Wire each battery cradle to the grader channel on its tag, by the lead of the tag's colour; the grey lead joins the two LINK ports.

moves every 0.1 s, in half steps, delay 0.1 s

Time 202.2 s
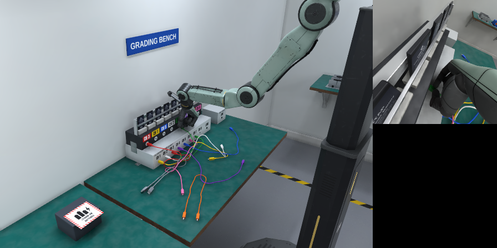C526 R498690623467594492562528573000t519544628i525568633m508554576r487551567e571614555

R498502494t502508496i501491495r500501500
Rt499500500i500501500r500499500
Rt500499500r500499500
hold
R499502498t500498500i500501500
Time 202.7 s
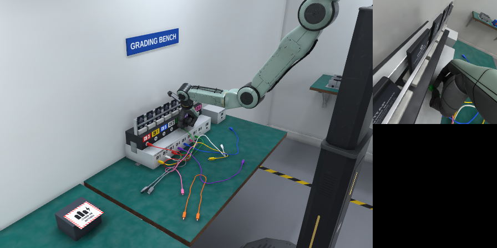C526 R498690622467594493562528574000t519543628i525570633m508554576r487551567e572614554

Rt500496500i500503500
Rt501492500i499508499m500499504r500499504
Rt502492500i499509498m500499507r500499506
Rt502496500i499505498m500500507r500497508
R502500499502500499500t501500501i499500499m499500507r500499507
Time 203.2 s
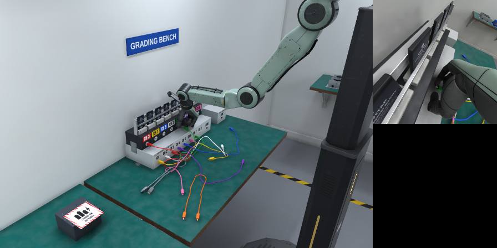C526 R497690622467594492562528574012t521534628i524578631m509553581r487549572e572614554

R505502496509502498500m499500506r500500505
R507504492518504497500i500499500m500499505r500500503
R507506490525506496500t501501500m500500502r500500502
R509504488528508497500m500500502
R510504490525506496500
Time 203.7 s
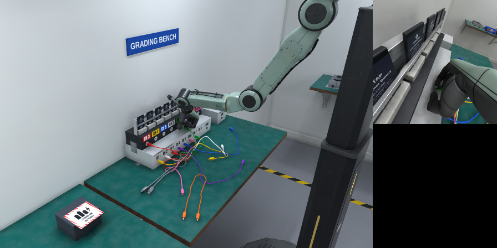C526 R499691621469595507565515575010t522535629i523578631m508552588r487548579e573616550

R507504492518504497500
R505504496509502498500
R500502500
hold
hold
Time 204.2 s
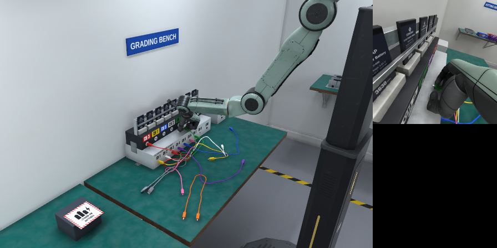C526 R501692620471594519567506574010t522536629i523578631m508552590r487548579e574617546

hold
R506500501506496501500
R511500502510492503500
R518502497511490504500
R524504495512488509500
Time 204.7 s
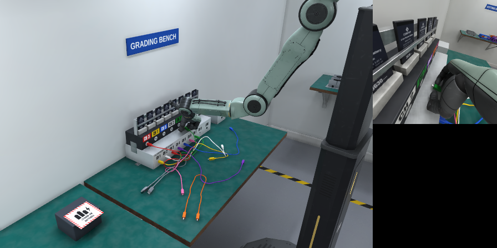C526 R502692621469593522564503577010t522536629i523578631m508552590r487548579e577619545

R527508492512486509500
R524510492512486509500
R518510494510488507500
R512512496509492506500t500501500i500498500
R506510498505496504500t500504500i501495500
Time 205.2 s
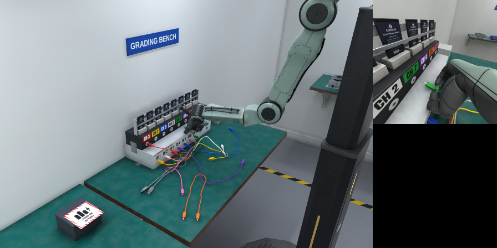C526 R507693619460587527554499584010t523536629i523578631m508552590r487548579e591624538

R503508498t499504500
Ri501495500
Ri500496500
Ri500496501
Rt500502501i500496501
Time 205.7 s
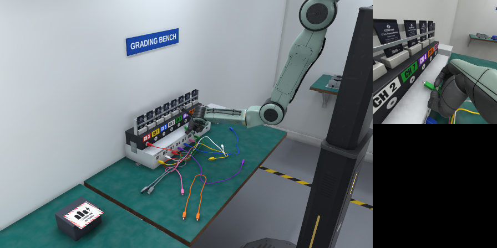C526 R508694619458586528553498585002t523540628i525571630m508552590r487548579e593625537

Rt499503501i500496501
Rt499504500i500495500
Rt500504500i501495500
Rt501503498i501497498m500500499
Rt502510494i502491494m500500497r500500497
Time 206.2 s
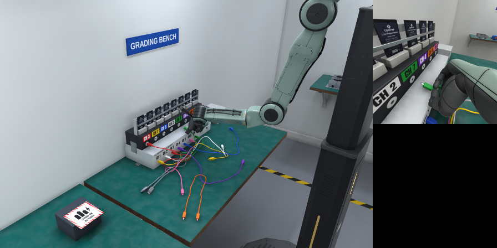C526 R508693619458586528553498585000t522543628i525564630m508552590r487548579e593625537

Rt502517490i503486490m500500496r500500496
Rt502519489i503484489m500500496
Rt503520489i504483489m500500496r500500497
Rm500500496r500500497
Rt503520489i504482489m500500496r500500497
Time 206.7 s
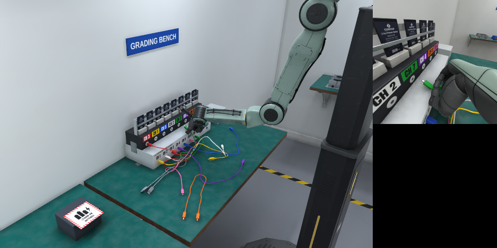C526 R508694619458586528553498585000t523545628i525564629m508553584r487549574e593625537

Ri504482488m500500496r500501497
Rt503521488m500500496r500501497
Rt503524486i505479485m500500497r500501497
R497500502493500498500t504528482i506475481m500501497r500501497
R497494502484502495500t504528481
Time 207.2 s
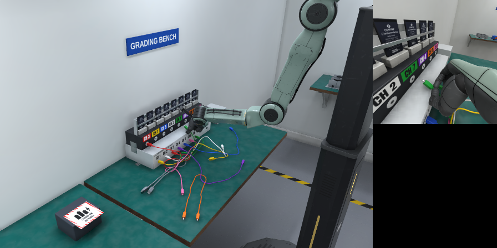C526 R508694619458587527553499585000t523546628i525564630m508553578r487550569e593625537

R495490504471504491500t505528480i507473479r500502499
R492486503464502489500t505529480
R490484503460500490500
R491484502460498490500
R491486502466496491500t505530479i507472477
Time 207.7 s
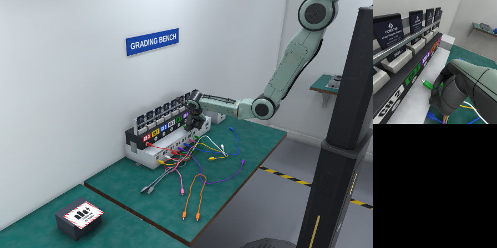C526 R507691618466594500555520581000t522547629i525564631m508554576r487552568e586622544

R491490502470496493500
R491492502476498495500
R494492502484498495500
R497494500490498497500t505528479i507472477r499500499
R498496501t504525483i506475481m500501499
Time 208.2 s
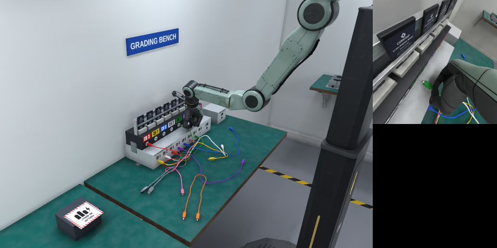C526 R505688617471593478554535577000t522547629i525564632m508554576r487552568e578617553

Rt504521486i505479484m500501498r500501498
Rt503517489i504482488m500501498
R500500500500502500500t502515491i503484490m500500499
R499498498502508499500m500500501
R496496498502512499500r500499501
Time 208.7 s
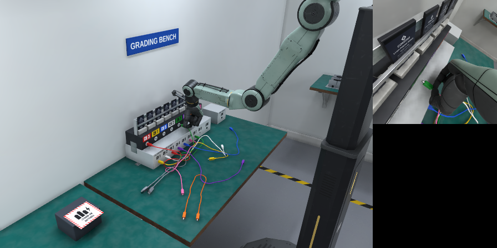C526 R505688617471593478555535576000t522547630i525564632m508555574r486553566e577617554

R490502503502510499500
R486508508
R487506510
R492502509
R493496508
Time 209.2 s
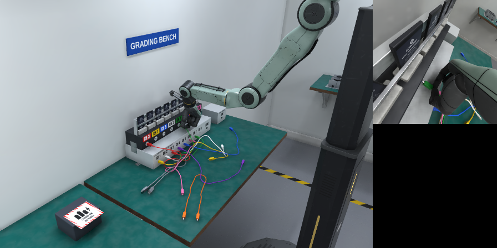C526 R502689619471594480560534573000t522547630i526564632m508555575r486552567e574615555

R493492508t502517489i503483488m500499501
Rt503520487i503480486
Rt504523485i505478483
Rt505525483i506476481
Rt505528480i506473478
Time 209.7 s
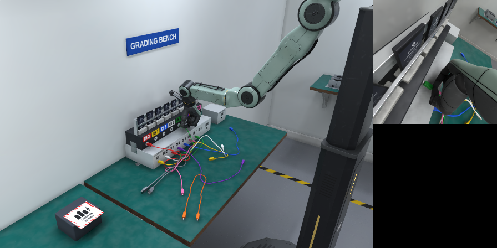C526 R502689619471594480560534573000t521547630i525564632m508554576r486552567e573614556

R498496504t506530478i507471476
R506498495
R518502487
R516502488t506528479i507472477m500500499
Rt505525483i506475481m500501498r500501499
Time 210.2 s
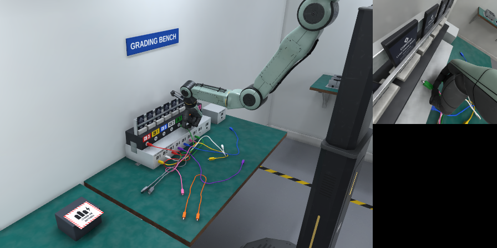C526 R504689617471594481560534573000t522547630i525564632m508554576r486552567e575616554

R500500497t504521486i505479484m500501497r500501498
Rt503517489i504482488
Rt503515490i504484489m500500499
Rm500500501r500500501
R498498504
